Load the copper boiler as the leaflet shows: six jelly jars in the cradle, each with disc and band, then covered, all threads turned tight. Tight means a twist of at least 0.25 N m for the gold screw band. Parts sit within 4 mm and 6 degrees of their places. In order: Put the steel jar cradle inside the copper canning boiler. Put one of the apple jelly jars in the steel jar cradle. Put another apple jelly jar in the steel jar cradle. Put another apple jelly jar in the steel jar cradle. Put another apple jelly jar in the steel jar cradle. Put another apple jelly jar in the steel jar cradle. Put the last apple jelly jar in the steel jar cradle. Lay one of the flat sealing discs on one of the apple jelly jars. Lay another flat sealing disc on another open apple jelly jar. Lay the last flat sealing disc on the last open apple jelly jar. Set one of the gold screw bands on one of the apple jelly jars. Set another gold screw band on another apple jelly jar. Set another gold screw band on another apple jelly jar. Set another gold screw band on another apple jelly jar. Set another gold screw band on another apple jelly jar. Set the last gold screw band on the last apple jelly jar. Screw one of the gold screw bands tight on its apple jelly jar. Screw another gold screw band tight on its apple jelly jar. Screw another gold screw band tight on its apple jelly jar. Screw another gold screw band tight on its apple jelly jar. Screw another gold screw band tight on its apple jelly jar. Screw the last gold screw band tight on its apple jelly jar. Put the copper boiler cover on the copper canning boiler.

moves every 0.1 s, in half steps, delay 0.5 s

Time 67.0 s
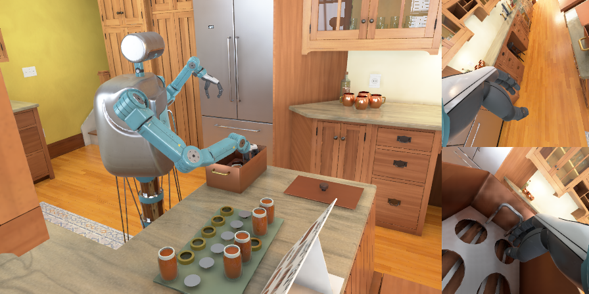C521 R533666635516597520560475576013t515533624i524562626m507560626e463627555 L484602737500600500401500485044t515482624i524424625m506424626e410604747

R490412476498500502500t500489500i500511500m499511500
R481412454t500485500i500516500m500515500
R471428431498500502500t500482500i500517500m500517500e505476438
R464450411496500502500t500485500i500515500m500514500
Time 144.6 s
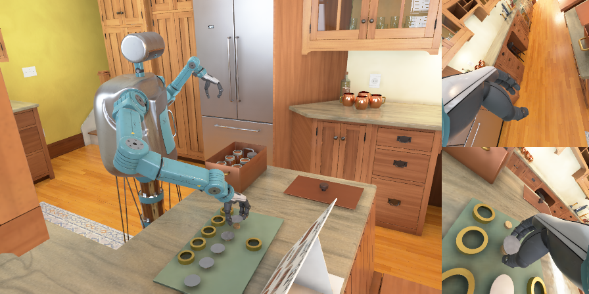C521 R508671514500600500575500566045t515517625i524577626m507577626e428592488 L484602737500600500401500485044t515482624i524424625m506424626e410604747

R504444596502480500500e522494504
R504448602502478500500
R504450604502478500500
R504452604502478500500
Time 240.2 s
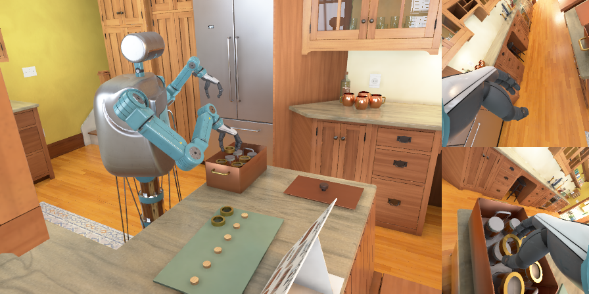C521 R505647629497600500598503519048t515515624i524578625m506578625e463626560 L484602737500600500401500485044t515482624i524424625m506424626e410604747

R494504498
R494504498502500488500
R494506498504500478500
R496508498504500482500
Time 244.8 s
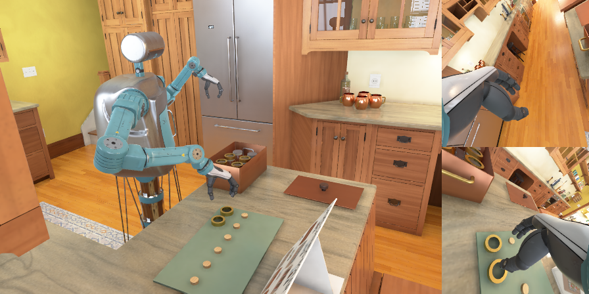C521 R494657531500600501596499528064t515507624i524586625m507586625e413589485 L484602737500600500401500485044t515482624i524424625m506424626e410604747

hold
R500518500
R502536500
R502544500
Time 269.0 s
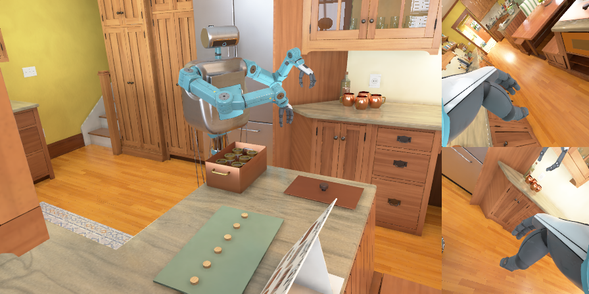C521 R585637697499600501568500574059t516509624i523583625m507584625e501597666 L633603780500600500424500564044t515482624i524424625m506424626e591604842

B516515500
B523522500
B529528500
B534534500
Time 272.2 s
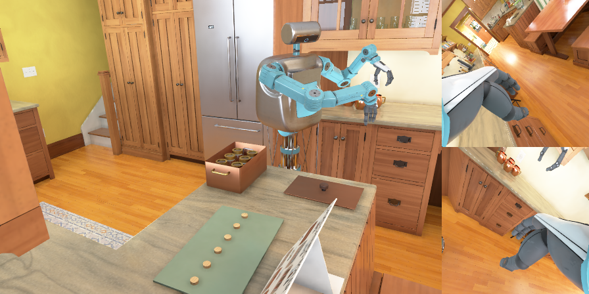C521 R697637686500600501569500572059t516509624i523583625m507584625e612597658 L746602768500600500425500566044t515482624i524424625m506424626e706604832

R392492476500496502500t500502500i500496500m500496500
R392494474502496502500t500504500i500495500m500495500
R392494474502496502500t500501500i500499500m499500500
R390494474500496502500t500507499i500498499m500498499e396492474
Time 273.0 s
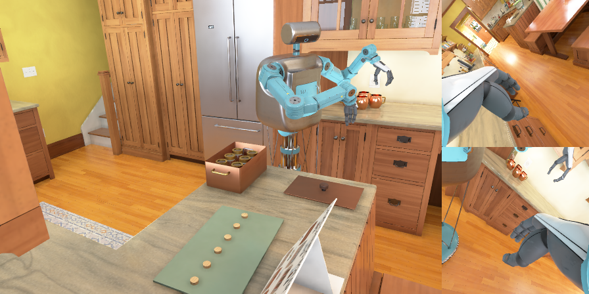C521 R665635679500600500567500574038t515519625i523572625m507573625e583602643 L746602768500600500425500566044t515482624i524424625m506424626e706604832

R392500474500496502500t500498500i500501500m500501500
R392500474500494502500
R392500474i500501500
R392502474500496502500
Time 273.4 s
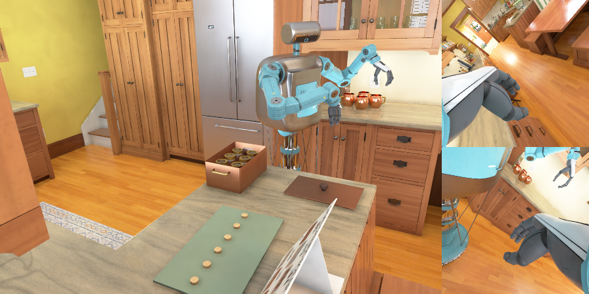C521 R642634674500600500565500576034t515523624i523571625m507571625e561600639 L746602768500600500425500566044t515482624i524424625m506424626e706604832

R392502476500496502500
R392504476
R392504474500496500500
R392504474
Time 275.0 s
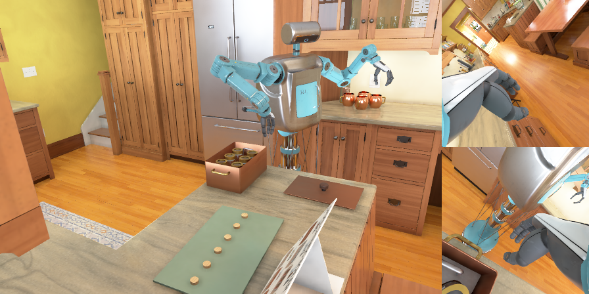C521 R551637654500600500557500582034t515523624i524571625m506572625e499552674 L746602768500600500425500566044t515482624i524424625m506424626e706604832

R446508487
R472504493500498502500
R492502498
hold
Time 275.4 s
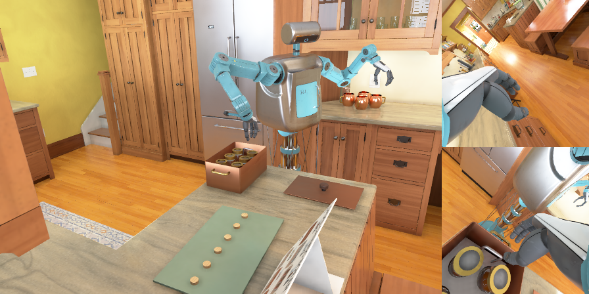C521 R529639649501600500555499583034t515523624i524571625m506572625e497550678 L746602768500600500425500566044t515482624i524424625m506424626e706604832

hold
R490532496500492500500
R484562494500484500500
R488564496500486500500
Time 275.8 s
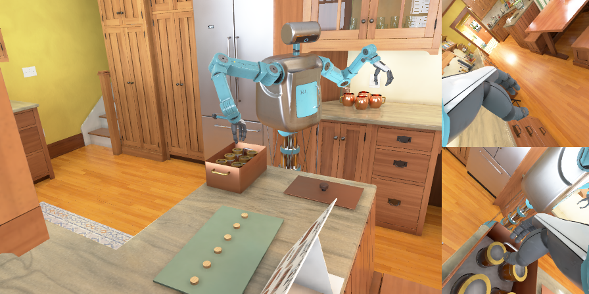C521 R517641647501600500554500584034t515523624i524571625m506572625e497551678 L746602768500600500425500566044t515482624i524424625m506424626e706604832

R494546498500502502500
R500524502500544502500
R500518500498586502500m500500501
R496518496496610502500e473496555
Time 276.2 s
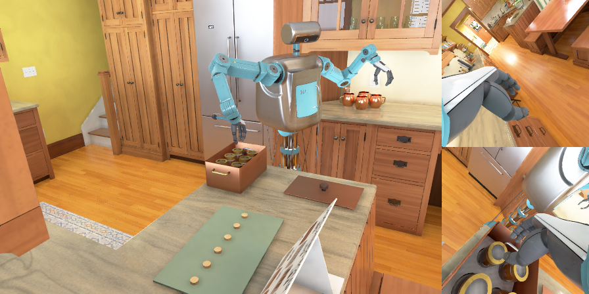C521 R516643647500600500552500586034t515523624i524571625m506572625e497552677 L746602768500600500425500566044t515482624i524424625m506424626e706604832

R496516496498614502500i500503502m500502502e460512585
R496516498498614502500t501502500i500503502m500502502e458522607
R496518500498616502500t501504500i500502501m500500501e464528619
R496518500498616502500t501507499i500499500m500498500e474526622
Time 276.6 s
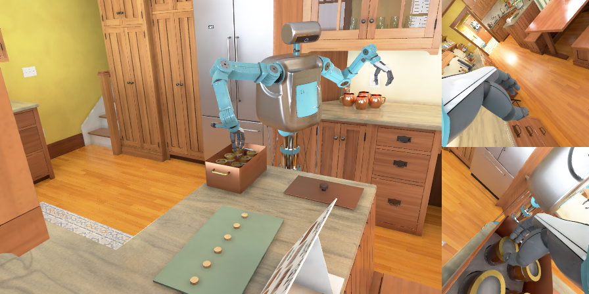C521 R515651646500600501557499582034t515521624i524569624m506570624e498556673 L747603769500600500425500566044t515482624i524424625m506424626e706604832

R496518500500616502500t501505499i499500500m500499500e490498594
R496518500500614502500t501504499i500501500e501478568
R496518502502614502500t501503499m500500501e507460536
R496518502500616502500t500504500
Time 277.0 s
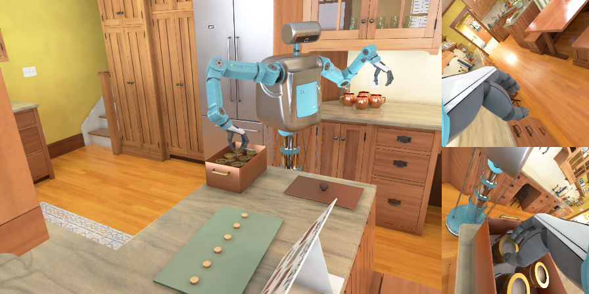C521 R515651646500600501599500517034t515521624i524570625m506571625e491556689 L747603769500600500425500566044t515482624i524424625m506424626e706604832

R498514502500608500500t501507499i500500501m500499500e525424434
R498502502502570500500t501509499i499499501m500498500e525438434
R500490500502520500500t501508499
R500486498502464500500t501505499m500499500
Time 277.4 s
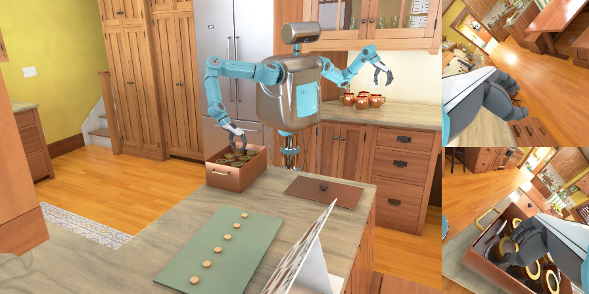C521 R515652646500600500573500432034t515521624i524570624m506571624e489554712 L747603769500600500425500566044t515482624i524424625m506424626e706604832

R500490500500422500500t500496500i500501500m500502501
R496498504500400500500i501502500e471604569
R496502502502392500500
R502500498500386500500m500501500
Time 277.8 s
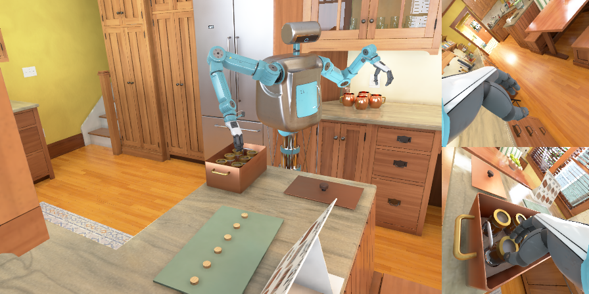C521 R515652646500600499522499403033t515523624i524571625m506570625e493543704 L747603768500600500425500566044t515482624i524424625m506424626e706604832

R502500498500386500500e493552438
R502498500500386500500
R502498500502386500500
R502498498502386500500
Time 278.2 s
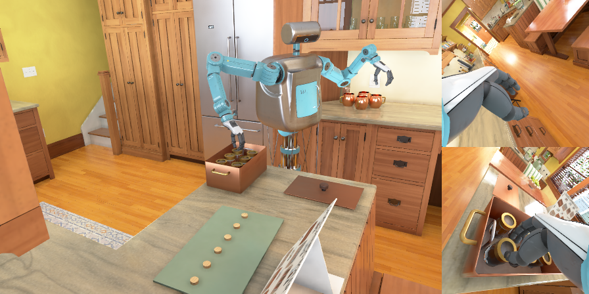C521 R514650646500600500562500422031t515524624i523570625m506570625e489554716 L746602769500600500425500566044t515482624i524424625m506424626e706604832

R502500498502388500500
R502500498500388500500
R502502500500390500500
R504514500502422502500
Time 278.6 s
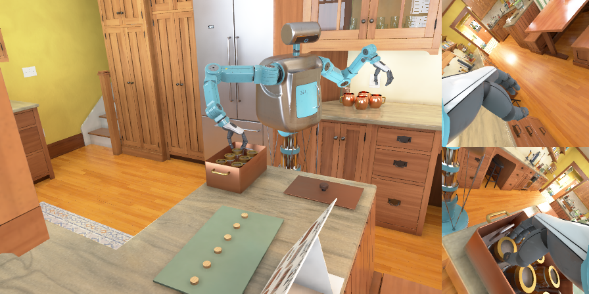C521 R514650646500600499600500492034t515522624i524571625m506571625e487567706 L746602768500600500425500566044t515482624i524424625m506424626e707604832

R504528500502468502500
R502524500500530500500
R498518498498580500500
R498518498498608502500i500502501m500502501e479502562
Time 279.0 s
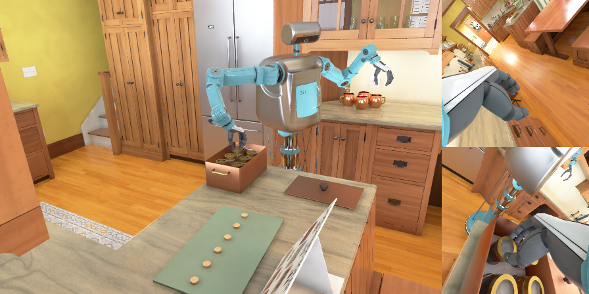C521 R514650646500600499574500567034t515522624i524571625m506571625e490569688 L746602768500600500425500566044t515482624i524424625m506424626e707604832

R498518498498616502500t501501501i500503502m500503502e476508582
R498518498498616502500t501502501e478510596
R498518500498616502500i500505502m500504502e484500598
R498518500498616502500m500505502e492484590
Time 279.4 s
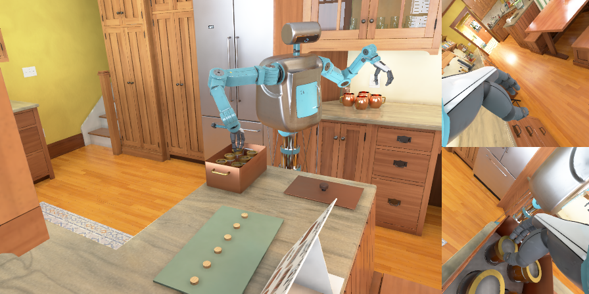C521 R515652646500600501554499584033t515522624i524569624m506569624e492569682 L747603769500600500425500566044t515482624i524424625m506424626e706604832

R496518500500616502500i500506502e498470580
R498518502500616500500i500507502m500505502e505454560
R498518502500616500500t502502499m501505501e512428522
R498518502500612500500t503501499i500506501
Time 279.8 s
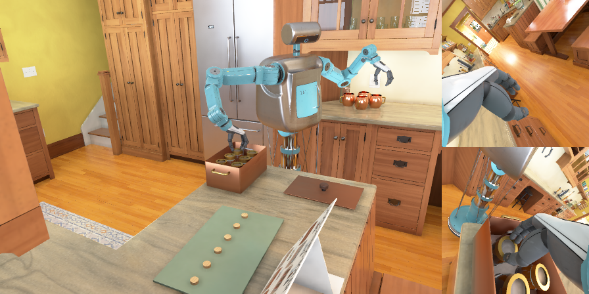C521 R515652646500600501598500521033t514521625i524568625m506569625e488570697 L747602769500600500425500566044t515482624i524424625m506424626e706604832

R500518500500606500500m501504501
R498510500502580500500i500505500e530420405
R496496502502542500500t502499500e523448440
R500488498502494500500t502498501
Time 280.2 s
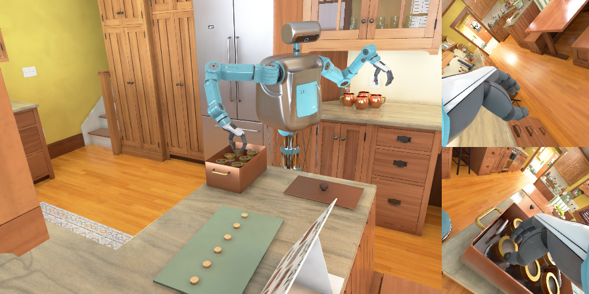C521 R515652646500600500582500443032t514523625i524570626m506570625e488562714 L747602769500600500425500566044t515482624i524424625m506424626e706603832

R502490498500448500500t500499501i500499500m500500501
R498496502500420500500t498499500i500496499m499497499e468590593
R496502504502404500500t498500500e473606561
R502498500500392498500e482592510
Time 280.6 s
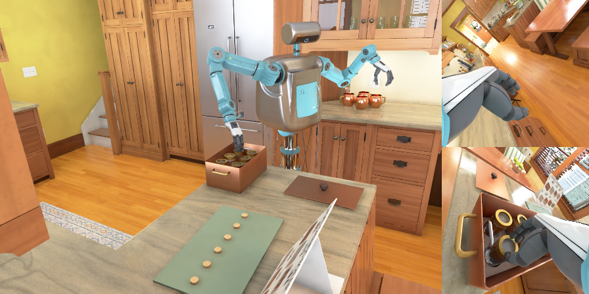C521 R515652646500600499526499403033t515524624i524572626m507573625e493543704 L747602769500600500425500566044t515482624i524424625m506424626e706604832

R500498498500388500500i500499500m500499500
R502498498500386500500
R500500500502386500500
R500500500502386500500
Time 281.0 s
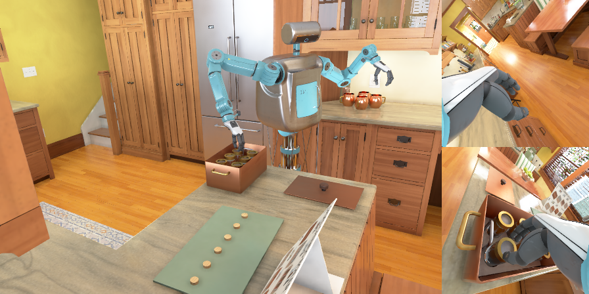C521 R514651646499600500551500414036t516523624i524574626m507574626e490551713 L747602768500600500425500566044t515482624i524424625m506424626e706604832

R502500498502388500500
R504500498500388500500
R502500500500386502500
R502502502502394502500
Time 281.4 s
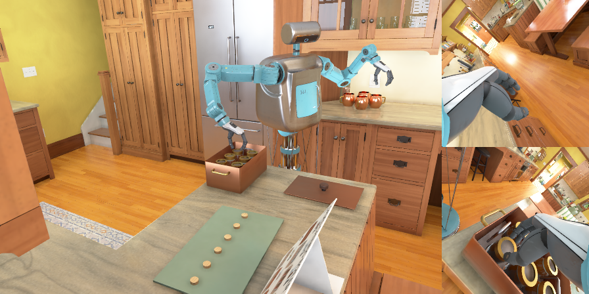C521 R514650646500600499597500476034t515522624i524572625m506572625e487567710 L746602768500600500425500566044t515482624i524424625m506424626e706604832

R502516500502432502500
R502530500
R500524502500496500500
hold
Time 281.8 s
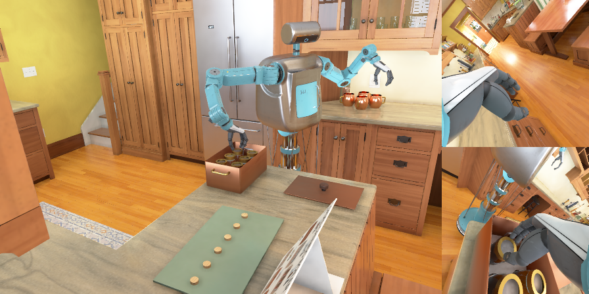C521 R514650646501600499584500554034t515522624i524571625m506572626e489570691 L746602768500600500425500566044t515482624i524424625m506424626e706604832

Ri500502501
hold
Rt500502500i500503502m501503502
R498518498498526502500
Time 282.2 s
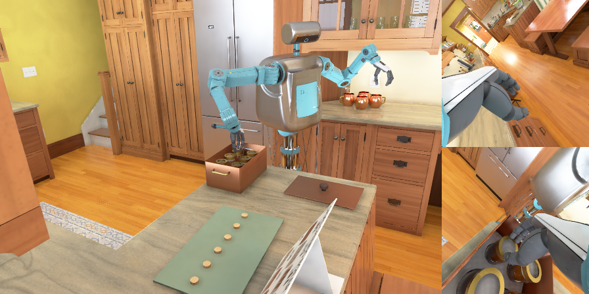C521 R515652646500600500546499589034t515522624i524570625m506570625e492570681 L747602768500600500425500566044t515482624i524424625m506424626e706604832

R498518498498570502500t500503500m501504502
R496520498498602502500i500504501
R496520498498614502500i500504501m500504501
R496520498498616502500m500504501
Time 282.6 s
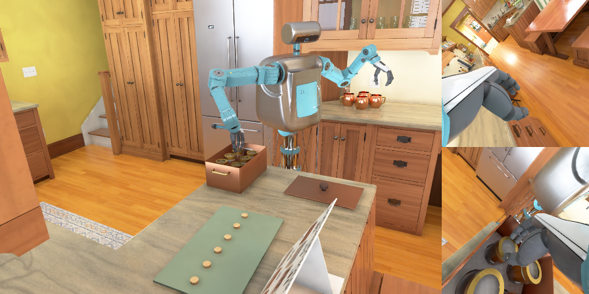C521 R515652646501600501546499589034t515521624i524570624m506570624e493570681 L747603769500600500425500566044t515482624i524424625m506424626e706604832

R498518500498616502500t502502499i500504501
R498518500500616502500i500504501
R498518502500616502500i500504501
R496518502500616502500t502502500i500504501
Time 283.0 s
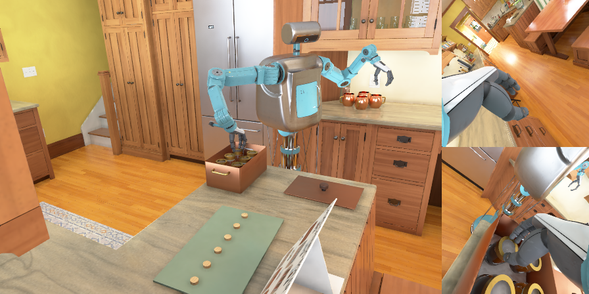C521 R515652646501600501578499563033t514522625i524570625m507570625e490569687 L747603769500600500425500566044t515482624i524424625m506424626e706604832

R496518502500616502500
R498518502502614502500t503501501
R498516500502612500500m500502502
R498510502502592500500
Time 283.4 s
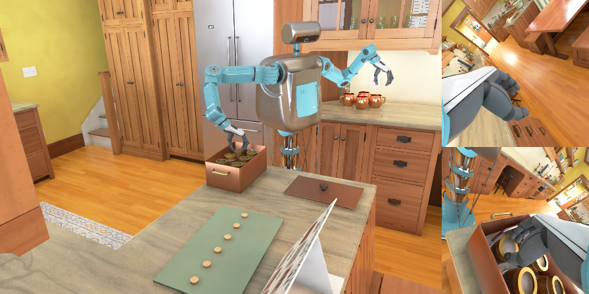C521 R515652646501600500599499486034t514522624i524571625m506571625e487567704 L747602769500600500425500566044t515482624i524424625m506424626e706604832

R498498502502552500500i500503501
R500490500502500500500
R500490498500448500500i500499500m501502501
R498494502500414500500t499499500i500497499m500499499e470586587
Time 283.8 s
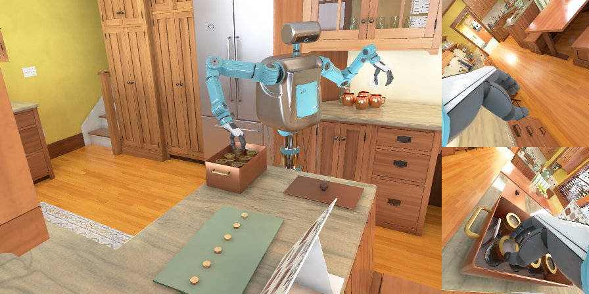C521 R515652646500600499558499419034t515523624i524572625m506572625e489555713 L747602769500600500425500566044t515482624i524424625m506424626e706604832

R496500504502398500500t498499500m500498499
R500500500500392500500e482596508
R500500498500388500500m500499499
R502500498502386500500
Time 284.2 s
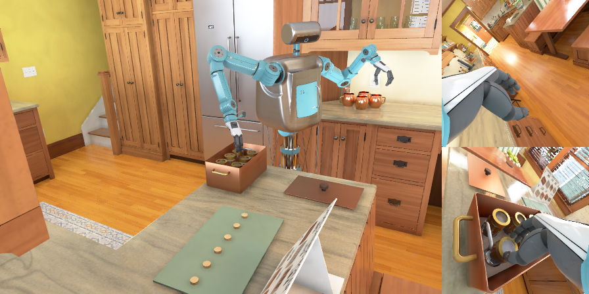C521 R515652646500600500525500403036t517523625i524574626m506574627e493543704 L747602768500600500425500566044t515482624i524424625m506424626e706604832

R502500500502386500500
R502498500502388500500
R502498500502388500500
R502500500500386500500
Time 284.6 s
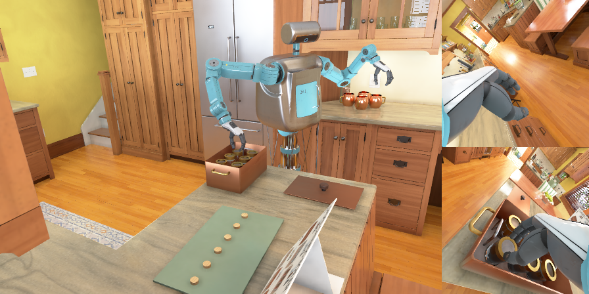C521 R514651646500600499586500449034t515523625i524571625m507572626e487565713 L746602768500600500425500566044t515482624i524424625m506424626e706603832

R502500500500386500500
R502504500502398502500
R500518500502438502500
R502530500500486502500
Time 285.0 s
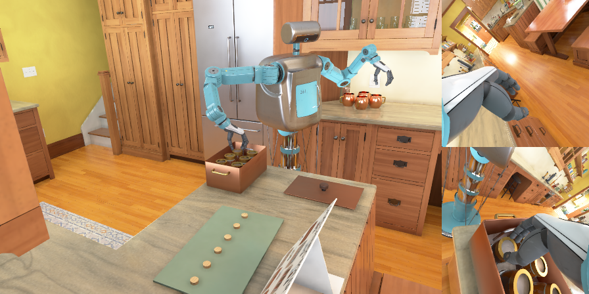C521 R514651646500600499598500519034t515523625i524571625m507572625e488570700 L746602768500600500425500566044t515482624i524424625m506424626e706603832

R500522500500542500500
R498520498500584500500
R498520498500604502500i500502501m500501501
R498518498498608502500t501502499
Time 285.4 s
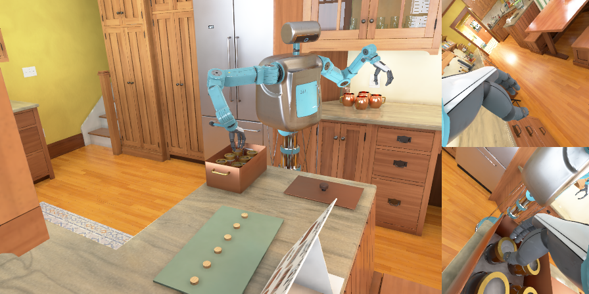C521 R514651646501600499555500583034t515523625i524571625m507572625e491570684 L746602768500600500425500566044t515482624i524424625m506424626e706603832

R498518498498608502500i500502501m500501501
R496518498500608502500i500503502m500502502
R496518500500608502500
R496518500500608502500t501503500i500504502
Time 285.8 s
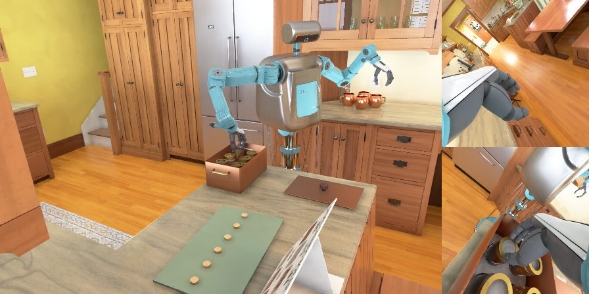C521 R515653646501600501577499564034t514521625i524570624m507571624e490570688 L747602769500600500425500566044t515482624i524424625m506424626e706603832

R496518502500608502500
R494516502500600502500m500502501
R496502502502562502500t502503500i500504501
R496490502502514502500
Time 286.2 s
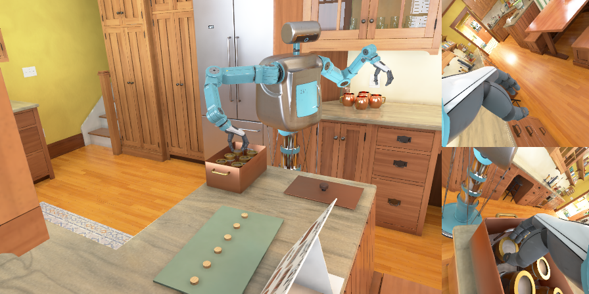C521 R515653646501600500600499503034t515521624i524570625m507570625e487568701 L747603769500600500425500566044t515482624i524424625m506424626e706604832

R500490498500460502500t501500500e498514490
R500494500500418500500t499499500i500499499m500499499e495540466
R502498498500398500500t499498500i500498499
R500498498500396500500i500498499
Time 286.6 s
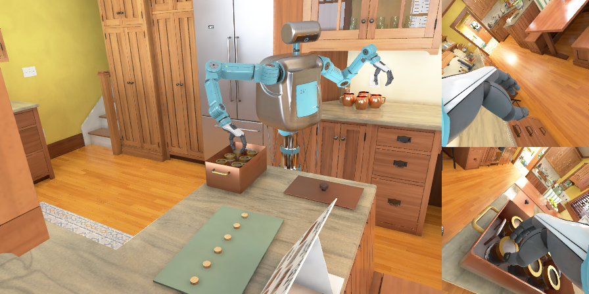C521 R515653646501600499576499435034t515522624i524571626m506572625e488561715 L747603769500600500425500566044t515482624i524424625m506424626e706603832

R500500498502396500500
R500500500502396500500
R502500500500394502500
R502500500500394502500
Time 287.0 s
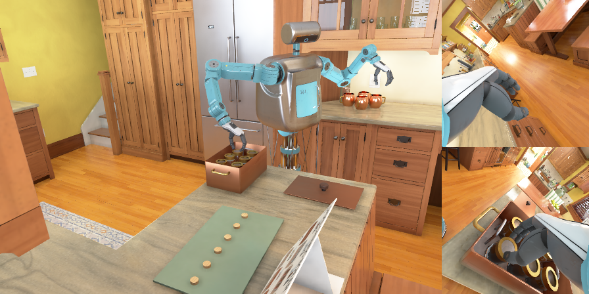C521 R514652646500600500587500452035t516524624i524574626m506573626e488563713 L746602768500600500425500566044t515482624i524424625m506424626e706604832

R500500500502396502500
R500500500502406500500
R500500500502442500500
R500500500500478502500
